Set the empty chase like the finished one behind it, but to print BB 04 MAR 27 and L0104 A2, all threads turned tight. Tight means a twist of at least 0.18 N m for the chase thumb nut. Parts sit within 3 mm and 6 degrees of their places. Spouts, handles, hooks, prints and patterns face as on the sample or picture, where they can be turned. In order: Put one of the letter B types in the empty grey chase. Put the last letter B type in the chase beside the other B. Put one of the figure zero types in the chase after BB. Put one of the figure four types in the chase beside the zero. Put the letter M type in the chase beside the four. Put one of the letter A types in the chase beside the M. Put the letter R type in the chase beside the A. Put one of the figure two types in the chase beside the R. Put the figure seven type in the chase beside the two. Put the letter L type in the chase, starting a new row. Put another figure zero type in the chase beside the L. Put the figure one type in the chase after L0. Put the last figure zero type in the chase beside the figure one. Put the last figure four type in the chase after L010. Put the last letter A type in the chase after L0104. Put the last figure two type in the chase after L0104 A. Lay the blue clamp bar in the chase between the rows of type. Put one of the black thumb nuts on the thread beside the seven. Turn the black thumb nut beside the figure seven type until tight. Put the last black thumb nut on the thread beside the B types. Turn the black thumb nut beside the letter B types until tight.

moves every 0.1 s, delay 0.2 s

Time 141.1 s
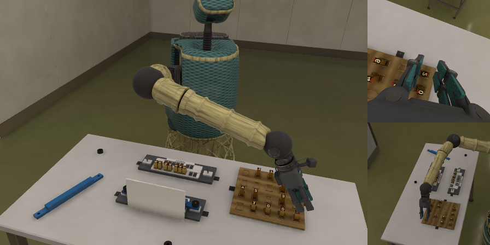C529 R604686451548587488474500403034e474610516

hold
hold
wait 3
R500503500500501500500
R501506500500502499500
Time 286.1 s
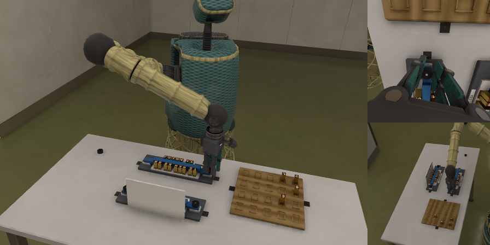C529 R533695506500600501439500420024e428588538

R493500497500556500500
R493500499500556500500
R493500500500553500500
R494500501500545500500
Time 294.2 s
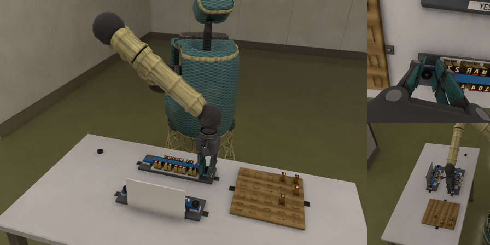C529 R528695504501600500411501545025e436571547

R507500499500456500500
R507500500500448500500
R507500501499446500500
R508500503499445500500
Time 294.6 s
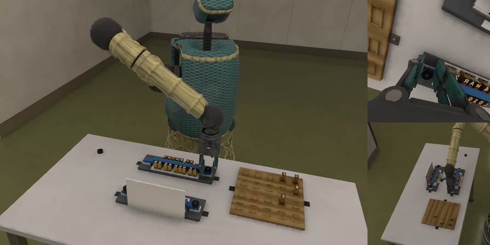C529 R530695504500600500400500508031e433577544

R507500505500445500500
R506500506500445501500
R504500506500445501500
R503500507500444500500
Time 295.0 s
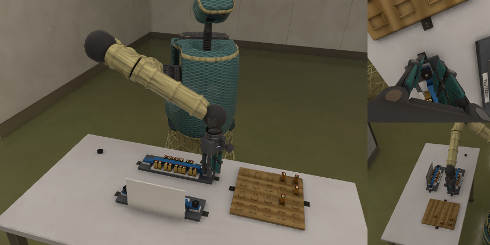C529 R533695505500600500426500432031e428587539

R501500508500444500500
R500501508500444500500
R499500508500445500500
R497500507500447500500
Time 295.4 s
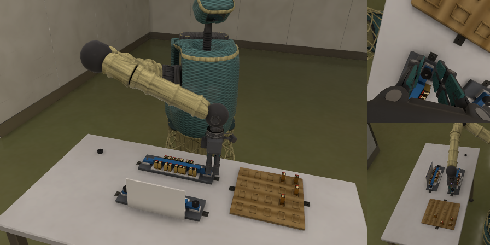C529 R534695508500600500500500400031e425595536

R496500506500450500500
R496500504500457500500
R497500503500468501483
R499500502499484500500
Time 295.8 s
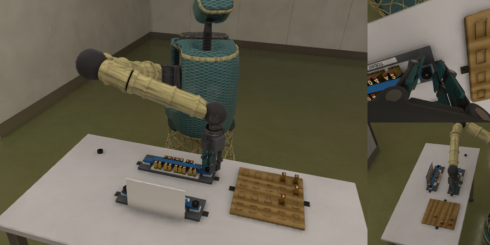C529 R533695511500600500571500430031e420602534

R500500501500495500500
hold
R501500500500506500500
R503500499500520500500
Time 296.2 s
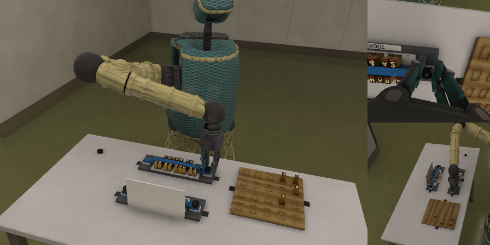C529 R532695512500600500589500454024e418604534

R505500497500533500500
R505500496500544500500e509490501
R505500494500551499500
R504500493500555499500
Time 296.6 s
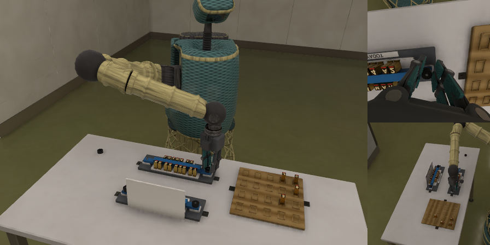C529 R533695511500600500573500432024e420602534

R502500492500556499500
R501500492500556500500
R499500492500555500500
R498500493500553500500
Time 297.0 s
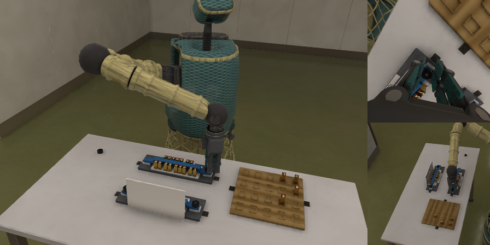C529 R534695508500600500503500400024e424595536

R496500494500548500500
R496500495500543500500
R496500496500539500500
R496500497499531500500
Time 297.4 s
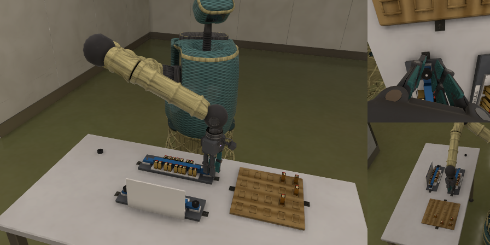C529 R533696505500600501432501426023e428588539

R497500498499523500500
R498500499500514500500
hold
R500499500
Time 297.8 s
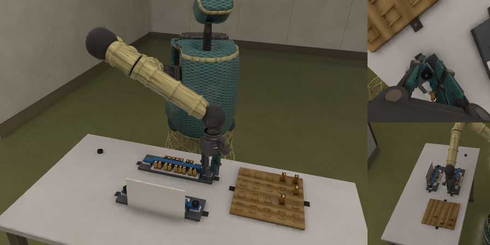C529 R532696504501600500407501463025e430583541

hold
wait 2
R499499500500512500500
R497499500500523500500
R496499500500527500500
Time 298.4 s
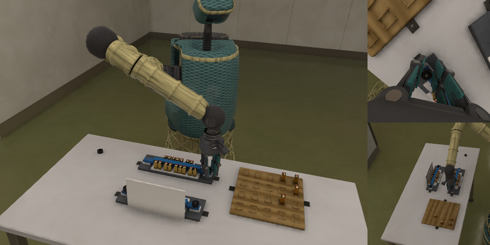C529 R532696504501600500406501467025e430582541

R497499500500525501500
R498499500500516501500
hold
R500499500500501500500
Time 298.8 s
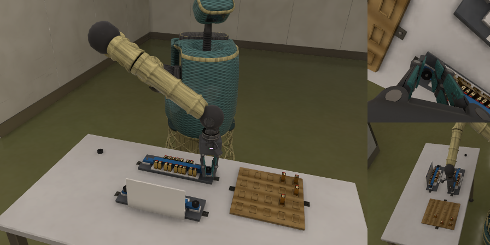C529 R530696504500600500400500502024e433578544

hold
R500499500500502500500
R499499501500511500500
R497499501500521500500
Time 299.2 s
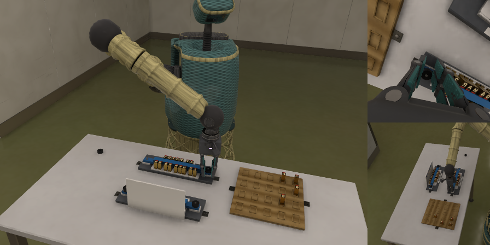C529 R530696504500600500400500507023e433577544

R497499501500527500500e504490506
R497499501500527500500
R498499501500518500500
R499499501500508500500
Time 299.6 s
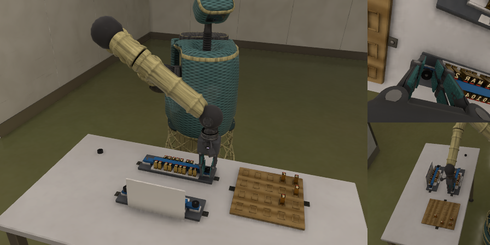C529 R529696504500600500405500530025e435574546

hold
hold
R500499500501501500510
R500499500501501500506
